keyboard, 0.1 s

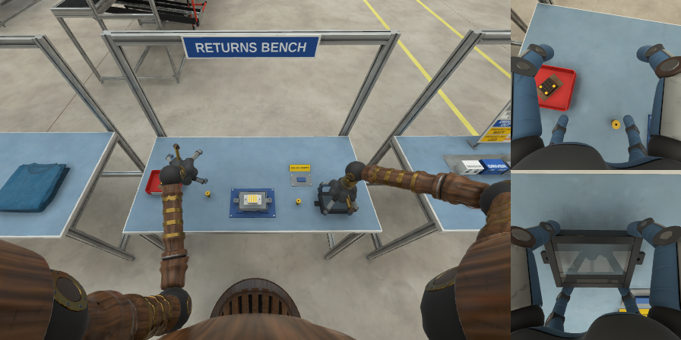R 406 978 468, 0 100 1, -71 0 70, 155, tips 0 -90 180, 84 -3 179, -3 85 180, -83 2 180. L -335 852 588, -10 76 64, 60 -47 65, 182, tips 0 99 179, 102 0 180, 0 -102 179, -102 0 179. Base. Camera 1025, 0 83 56, 100 0 0

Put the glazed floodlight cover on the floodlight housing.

R> a8 r20 i2 x15 index 0 1 0 middle 1 0 0 L> x14 thumb 0 -2 0 index -4 0 0 middle 0 4 0 ring 4 0 0
